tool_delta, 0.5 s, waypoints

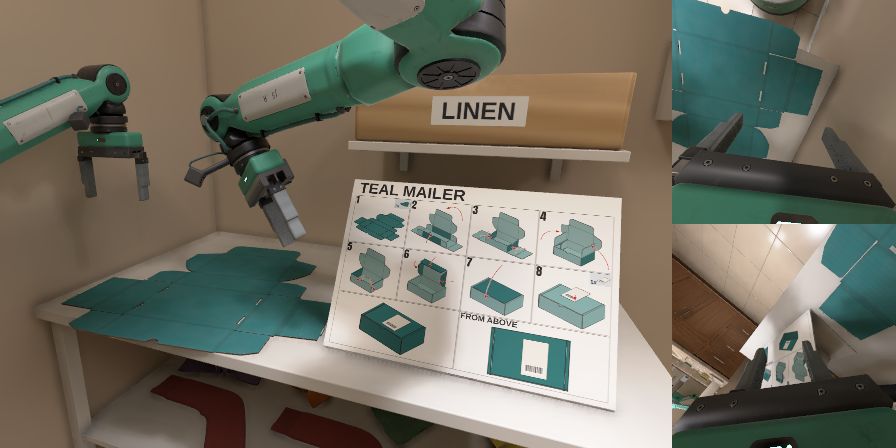R -67 179 598, 48 84 -27, -37 47 80, 50. L -443 157 803, 0 100 0, -98 0 18, 110. Base. Camera 377, 0 26 97, 100 -2 0

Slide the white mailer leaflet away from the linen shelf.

R446571538538495555500 L500500500
